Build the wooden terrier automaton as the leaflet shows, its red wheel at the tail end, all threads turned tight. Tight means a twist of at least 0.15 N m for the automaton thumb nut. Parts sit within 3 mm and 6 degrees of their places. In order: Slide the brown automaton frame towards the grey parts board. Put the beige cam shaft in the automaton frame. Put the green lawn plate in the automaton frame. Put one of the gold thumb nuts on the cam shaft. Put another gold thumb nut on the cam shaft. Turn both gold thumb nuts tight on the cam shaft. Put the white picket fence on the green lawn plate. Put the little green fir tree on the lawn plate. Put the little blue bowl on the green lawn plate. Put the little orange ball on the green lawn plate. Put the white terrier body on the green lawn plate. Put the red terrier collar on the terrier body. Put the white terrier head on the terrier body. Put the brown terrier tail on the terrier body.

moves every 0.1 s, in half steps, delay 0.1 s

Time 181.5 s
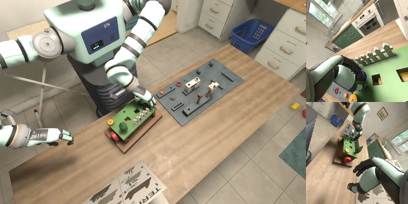C557 R423629295500600500598500520030t512518604i520560605m505560605e343581332 L490647342500600501403500524032t513483604i520439605m505439605e504570404

L510458523500514500500t500502500i500497500m500497500
L522466542500526500500
L534486555498532500500e573496549
L540510564500534500500
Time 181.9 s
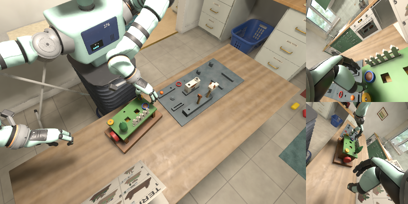C557 R423629295500600500598500520030t512518604i520560605m505560605e343581332 L493640348500600500407500537038t513486604i520435605m505435605e515565413

L538522565500536500500
L536524565500536500500
L536524565502534502500
L536526563502534502500
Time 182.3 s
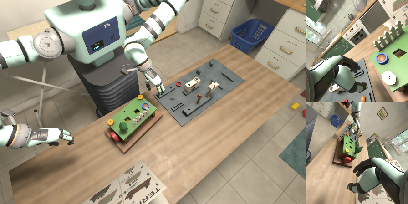C557 R423629295500600500598500520030t512518604i520560605m505560605e343581332 L502645362500600499421501561038t513486604i520435605m505435605e532569428

L534534559500534500500
L529540553500532500500
L520538538500526500500
L510534521500518500500
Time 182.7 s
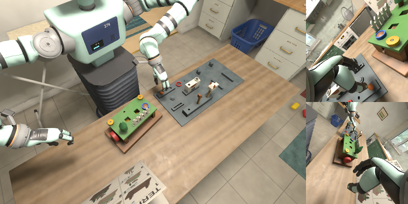C557 R423629295500600500598500520030t512518604i520560605m505560605e343581332 L509653374500600499439500579038t513486604i520435605m505435605e543578442

L505518508500510500500
L500504502
L498498502
hold
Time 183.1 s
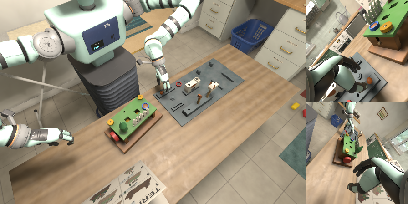C557 R423629295500600500598500520030t512518604i520560605m505560605e343581332 L510657375500600500444500583038t513486604i520435605m505435605e544581444

L502500504t500497500i500503500m500503500
L502516504t500495500i500502500m500502500
L500532504502500500500t501483497i499508499m500508498
L500534502t500498500i500501500m500501500
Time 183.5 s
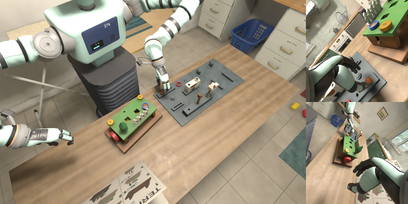C557 R423629295500600500598500520030t512518604i520560605m505560605e343581332 L510660376500600500444500583033t513483604i520437605m505437605e545584443

L500532502t501488497i499507499m500507498
L500526504t500507501i500498500m500498501
L498520504
hold
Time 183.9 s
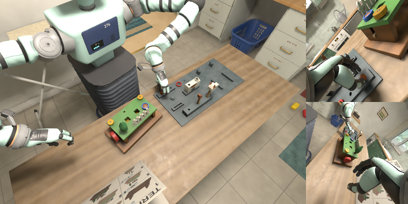C557 R423629295500600500598500520030t512518604i520560605m505560605e343581332 L510667376500600501444500583022t513476603i519441605m505441604e545589441

L500500502
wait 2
Lt500497500i500501500m500503500
Lt500495500i500504500m500505500
Lm500505500
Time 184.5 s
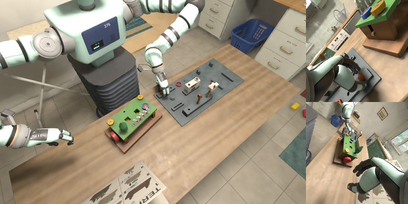C557 R423629295500600500598500520030t512518604i520560605m505560605e343581332 L510668376500600501444500583029t513481604i520439605m505440605e545589441

Lt500496500i500504500m500505500
Lt500497500i500503500m500505500
Lt500497500i500503500m500505500
Lt500497500i500503500m500505500
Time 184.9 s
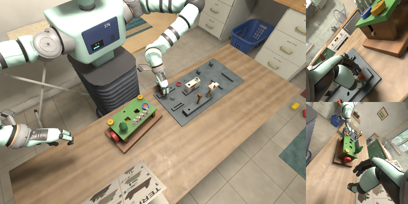C557 R423629295500600500598500520030t512518604i520560605m505560605e343581332 L510668376500600501444500583019t513476604i520444605m505446605e545589441

Lt500497500i500503500m500505500
Lt499501500i500503500m500501500
Li500503500
Li500504500
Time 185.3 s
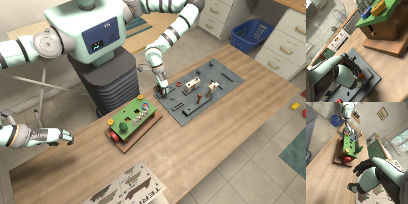C557 R423629295500600500598500520030t512518604i520560605m505560605e343581332 L510668376500600501444500583015t513476605i520447605m505449606e545589441

hold
hold
Lt501495499i500500499m500503499
Lt501490498i500501499m500505498
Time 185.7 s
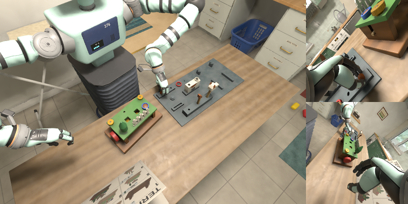C557 R423629295500600500598500520030t512518604i520560605m505560605e343581332 L510668376500600501444500583015t512477604i520450605m505449606e545589441

Lt501494499m500503499
Lt501494499
Li499503500m500503499
L500494504t500493498
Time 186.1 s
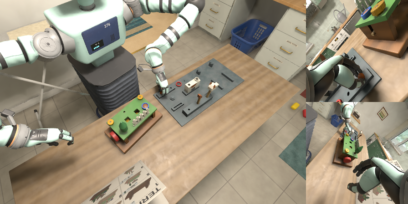C557 R423629295500600500598500520030t512518604i520560605m505560605e343581332 L510668376500600501444500583013t513475604i520449605m506450605e545589441

L500478504i499504499m499504498
L498458500500502500500t500492498m499505498
L489434493500504500500
Re502506496 L478416484500508500500e484438500
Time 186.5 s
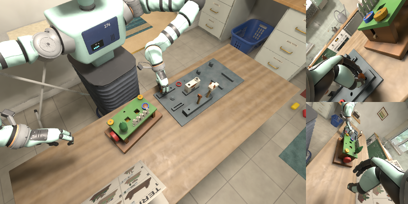C557 R423629295500600500598500520030t512518604i520560605m505560605e343581332 L509661375500600501445500584012t513475604i520449605m505451605e545583442

L463416469500510502500e474440482
L450422457500510500500e464450461
L438434446500512500500e459462448
L432446438500512502500e454472440
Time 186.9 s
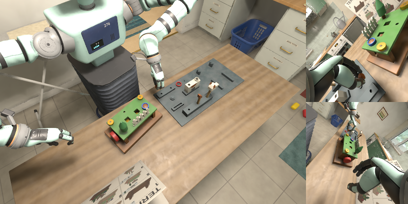C557 R423629295500600500598500520030t512518604i520560605m505560605e343581332 L500644367500600501452500588011t513474604i520449605m505452605e537571435

L429454435500510500500t500492498i500504499
L427462435498510500500t500491498i499505499
L423472435498512500500t501490497m500504498
L423482433498512500500i499506498
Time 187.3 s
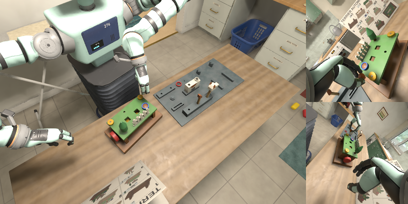C557 R423629295500600500598500520030t512518604i520560605m505560605e343581332 L484635351500600501459499591010t512473604i520449605m505452605e524567420

L427502435498510502500
L434524440498510502500
L458542462498510500500
L485546485
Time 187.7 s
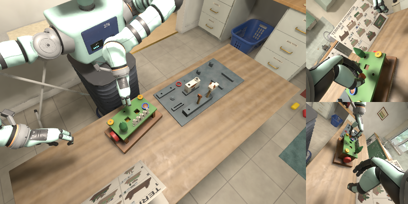C557 R423629295500600500598500520030t512518604i520560605m505560605e343581332 L468638337500600502467498594010t512473604i520450605m505452605e513573408

L498528500
L500508504498502500500
L500500504498502500500
hold
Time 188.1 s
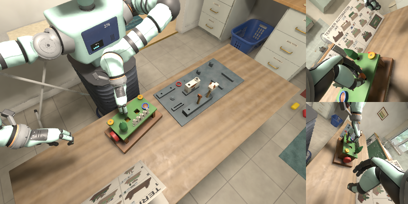C557 R423629295500600500598500520030t512518604i520560605m505560605e343581332 L468643336500600501469499595010t512473604i520450605m505452605e513576406

hold
L500496502
hold
hold
L502496504
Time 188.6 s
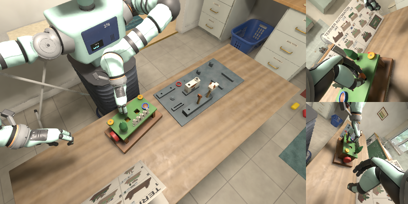C557 R423629295500600500598500520030t512518604i520560605m505560605e343581332 L467643336500600501469499595010t512473604i520450605m505452605e513576407

hold
hold
hold
L500498504
L500500504
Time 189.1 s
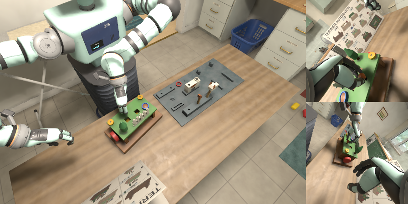C557 R423629295500600500598500520030t512518604i520560605m505560605e343581332 L468643336500600501469499595010t512473604i520450605m505452605e514576407

L502502504
L500502504m500503499
L500502504
L500504504
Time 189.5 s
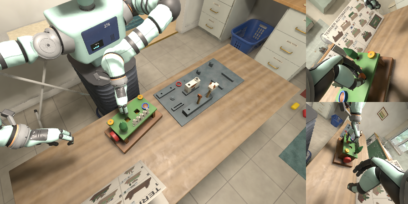C557 R423629295500600500598500520030t512518604i520560605m505560605e343581332 L468644336500600501469499595010t512473604i520450605m505452605e514577407

hold
hold
hold
L500494502
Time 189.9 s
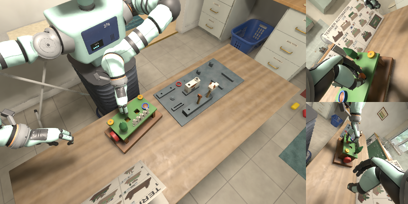C557 R423629295500600500598500520030t512518604i520560605m505560605e343581332 L468644336500600501469499595010t512473604i520450605m505452605e514577407

L500488502
hold
Li498507497m500502499
hold
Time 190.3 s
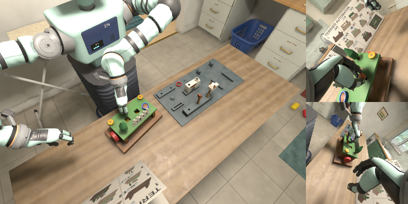C557 R423629295500600500598500520030t512518604i520560605m505560605e343581332 L468643336500600501469499595010t512473604i520450605m505452605e514576407

L500496504
L500496504
L499496506
L499498508
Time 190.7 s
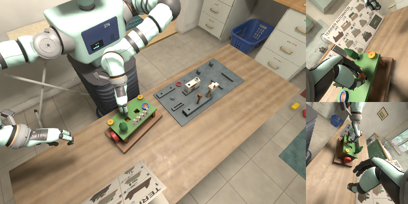C557 R423629295500600500598500520030t512518604i520560605m505560605e343581332 L468643336500600501469499595010t512473604i519450605m505452605e514576407

L501500508
L500502504
L500502502
L500502502
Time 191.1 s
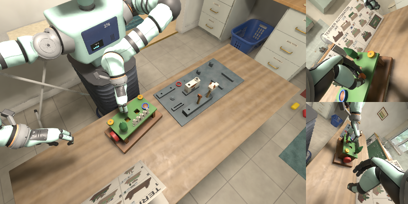C557 R423629295500600500598500520030t512518604i520560605m505560605e343581332 L468644337500600501469499595010t512473604i519450605m505452605e514577407

hold
L500500504
hold
hold
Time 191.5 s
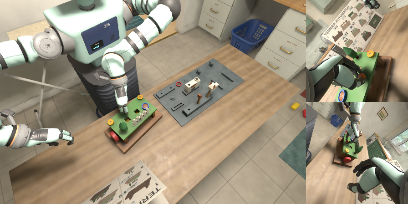C557 R423629295500600500598500520030t512518604i520560605m505560605e343581332 L468645337500600501469499595010t512473604i519450605m505452605e514577407

hold
hold
hold
L498498504
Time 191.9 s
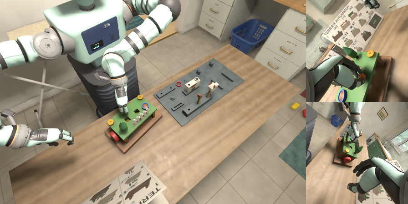C557 R423629295500600500598500520030t512518604i520560605m505560605e343581332 L468645337500600501469499595010t512473604i519450605m505452605e514577407

hold
hold
L500498502
L500500500
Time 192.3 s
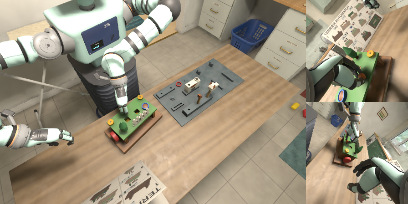C557 R423629295500600500598500520030t512518604i520560605m505560605e343581332 L468645337500600501469499595010t512473604i519450605m505452605e514577407

L500504502
L500506504t501497500i501500501
L500506504t501500500i501499501
hold
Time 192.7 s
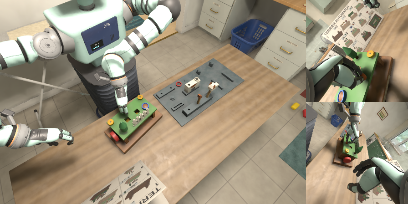C557 R423629296500600500598500520030t512518604i520560605m505560605e343581332 L468645336500600501469499595003t513468603i520453604m505453604e514577406

hold
L500500502
L498492504
L498486504t500499500
L500484504m500501500
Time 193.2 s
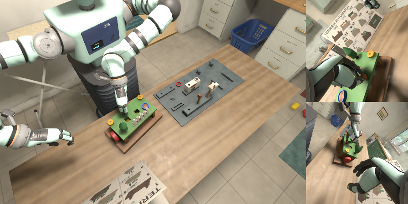C557 R423629295500600500598500520030t512518604i520560605m505560605e343581332 L468644336500600501469499595003t513468603i520452604m505454604e514577407

L500488504t500498500i500501500m500501500
Lt499504502i500499501m500499501
Lt499501502i500502501m500502501
Lt499500502i500503501m500503501
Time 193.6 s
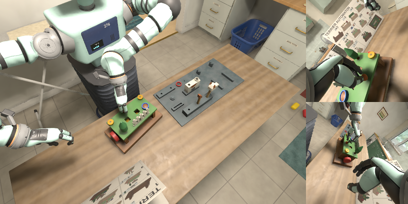C557 R423629295500600500598500520030t512518604i520560605m505560605e343581332 L468643337500600501469499595004t513470604i520452605m505454605e514576407

Lt500496500i500505500
Lt500495500i500505500m500503500
L499498506t500497500i500501500m501500500
L499498508t500495499i499503499m500502499
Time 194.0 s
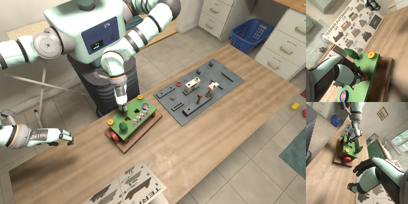C557 R423629295500600500598500520030t512518604i520560605m505560605e343581332 L468643337500600501469499595000t513466605i520456606m505457605e514576407

Lt501490497i499506498m500505498
Lt501489496i499505498m499506498
L500492504t501493498i500502499m500503499
L502474504t501502499i501494501m500494500
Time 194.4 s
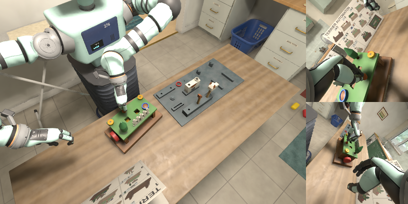C557 R423629295500600500598500520030t512518604i520560605m505560605e343581332 L468643337500600501469499595000t512465604i520460605m505459605e514576407

L513460509500498500500t500515501i502482502m501482501
L539460526500494500500t500521500i501475501m501478501
L567468544500492500500t500519500i500481500m500481500
L585484552500490500500i499488498
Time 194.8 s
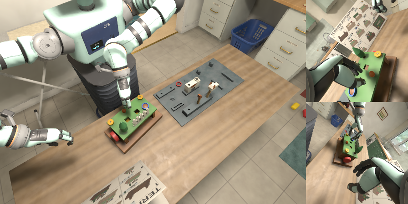C557 R423629295500600500598500520030t512518604i520560605m505560605e343581332 L476635342500600500466500594030t512482605i521440606m506439606e520570415

L592500553500490500500i499495499
L592504553500490500500
L592504553502490500500
L592506555502490500500
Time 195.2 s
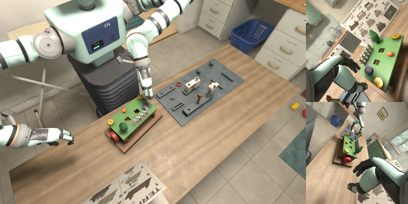C557 R423629295500600500598500520030t512518604i520560605m505560605e343581332 L496636353499600500459500591040t513487604i520435605m506434605e534571430

L590506555502490498500
L592504555502490498500
L592504553500490500500
L592506555500490500500
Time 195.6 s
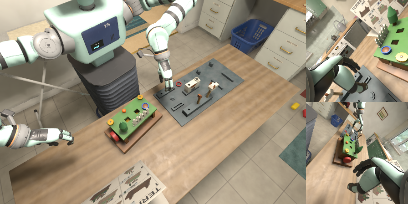C557 R423629295500600500598500520030t512518604i520560605m505560605e343581332 L516637365500600500452500588040t513487604i520435605m506434605e543573448

L592506555502490500500
L590504553502490498500
L589506552500490498500
L590512553500490500500e504510566
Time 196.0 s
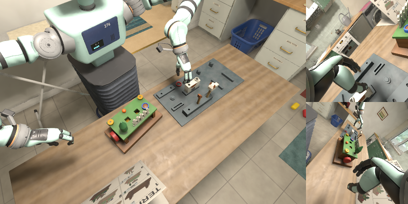C557 R423629295500600500598500520030t512518604i520560605m505560605e343581332 L537639377500600500445500584040t513487604i520435605m506434605e547577466

L579518549500490500500
L553528533500492498500
L530532517
L511518509500498500500
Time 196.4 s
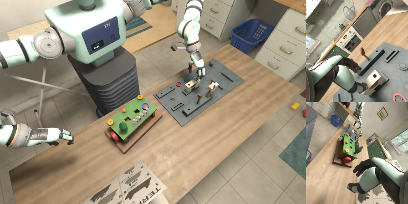C557 R423629296500600500598500520030t512518604i520560605m505560605e343581332 L550645384500600500441500581040t513487604i520435605m506434605e548580474

hold
L498498502
hold
hold
L498518502
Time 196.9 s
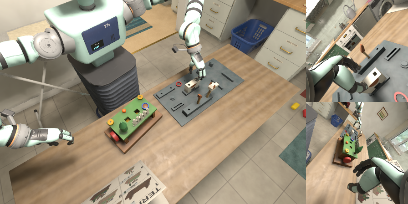C557 R423629295500600500598500520030t512518604i520560605m505560605e343581332 L550646385500600500441500580040t513487604i520435605m506434605e548580475

L498540500
L500542500
L500536502
L498530502
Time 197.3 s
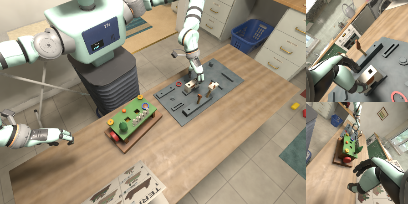C557 R423629295500600500598500520030t512518604i520560605m505560605e343581332 L550655384500600500441500581040t513487604i520435605m506434605e549585472

L498522502
L498510504
hold
hold
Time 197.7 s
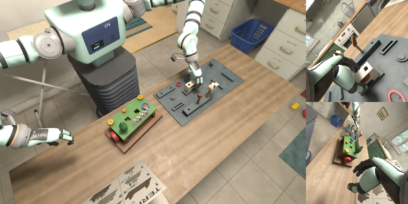C557 R423629295500600500598500520030t512518604i520560605m505560605e343581332 L550659385500600500441500580040t513487604i520435605m506434605e550587472

hold
Lt500495500i500505500m500505500
hold
Lt500495500i500505500m500505500
Lt500496500i500505500m500505500
Lt500496500i500505500m500505500
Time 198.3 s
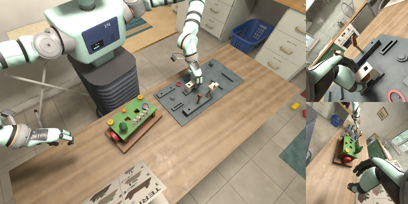C557 R423629295500600500598500520030t512518604i520560605m505560605e343581332 L550659385500600500441500580030t513482604i520440605m506439605e550587472

Lt500496500i500506500m500505500
Lt500501500i500501500m500502500
Lt500495499i500503499m500502499
L500498502t501488497i499505498m499504498
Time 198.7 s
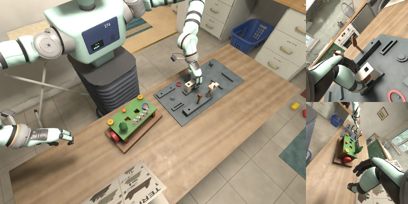C557 R423629295500600500598500520030t512518604i520560605m505560605e343581332 L550659384500600500441500580026t513482605i520443606m506443605e550587472

Lt502482495i499508497m499506497
Lt502484496i499507498
Lt501484496i499508498m500507498
L498486502
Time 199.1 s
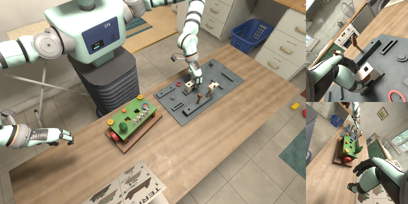C557 R423629295500600500598500520030t512518604i520560605m505560605e343581332 L550659384500600500441500580023t513479604i520443605m505443605e550587472

L498468502
L492450497500498500500i499509498
L479432486500496500500
L459426474500496500500
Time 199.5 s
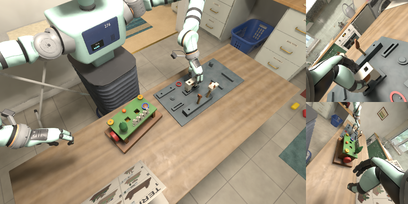C557 R423629295500600500598500520030t512518604i520560605m505560605e343581332 L549651383500600500440500580023t513479604i520443605m505443605e548582472

L440432462500496500500e489460451
L429442453502496500500e485460431
L424450447502494500500e480462422
L422458447500494500500e474464418
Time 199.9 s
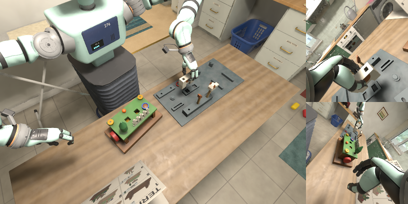C557 R423629295500600500598500520030t512518604i520560605m505560605e343581332 L535637374500600501437500578023t512479604i520443605m505443605e545573458

L420460448498496500500
L419462448498496500500
L419466448500496500500
L420464448500496500500
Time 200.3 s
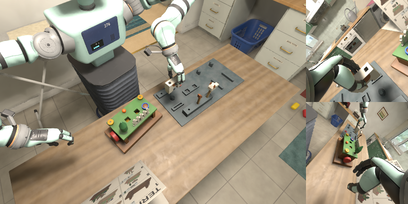C557 R423629295500600500598500520030t512518604i520560605m505560605e343581332 L517629361500600500434500575023t512479604i520443605m505443605e537566440

L420466448498496500500
L418470446498496500500
L418474446498494500500
L418480446
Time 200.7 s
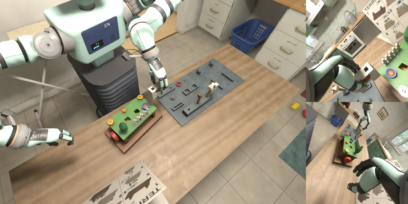C557 R423629295500600500598500520030t512518604i520560605m505560605e343581332 L499623348500600501431500573023t512479604i520443605m505443605e522560424

L416490446498496500500
L421512450498494500500
L431538456498496500500
L453552468498498500500
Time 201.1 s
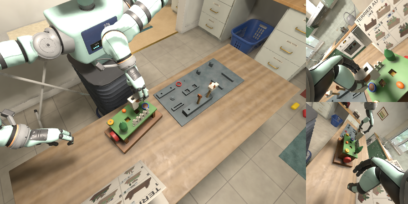C557 R423629295500600500598500520030t512518604i520560605m505560605e343581332 L481624335500600501428500570023t512479604i520443605m505443605e506562409

L479554486498498500500
L494538499
L500516504
hold
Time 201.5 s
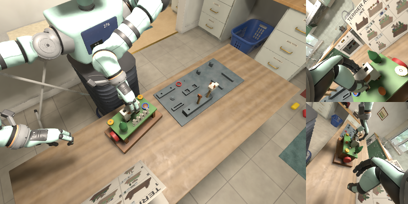C557 R423629295500600500598500520030t512518604i520560605m505560605e343581332 L476634332500600500427500569023t512479604i520443605m505443605e503567405

hold
hold
L501494508488492501500
L502492516476486500500
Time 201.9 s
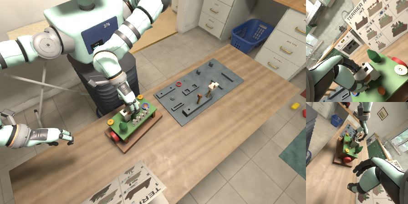C557 R423629295500600500598500520030t512518604i520560605m505560605e343581332 L476634332500600499427501568023t512479604i520443605m505443605e504566406

L500492518472488497500
L500496518474490497500
L499498512486494497500
L498502504
